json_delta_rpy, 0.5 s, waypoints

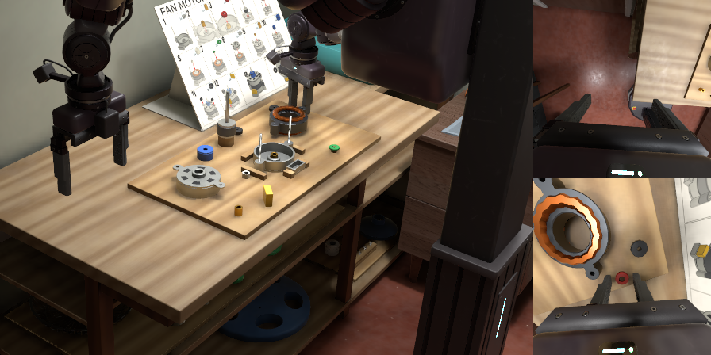R 535 -451 26, -1 0 -100, 96 -27 0, 38. L 401 369 251, 0 0 -100, 0 -100 0, 110. Base. Camera -479 1218 953, 47 -72 -50, -82 -57 6

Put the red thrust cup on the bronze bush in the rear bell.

{"right": {"position": {"x": 0.3, "y": 0.5, "z": 4.3}, "rotation": {"roll": 0.0, "pitch": -0.1, "yaw": 0.0}, "grip": 0.17}, "left": {"position": {"x": -0.1, "y": -0.1, "z": 0.1}}}
